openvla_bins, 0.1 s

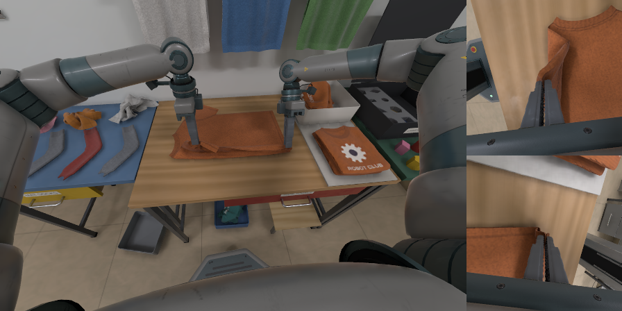R 217 -45 654, 6 93 36, 10 35 -93, 5. L -134 -54 577, 1 72 69, -10 -69 72, 4. Base. Camera 537, 0 -61 -79

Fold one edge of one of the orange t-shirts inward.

128 130 126 132 127 128 13 128 133 124 131 128 128 0 128 128 128
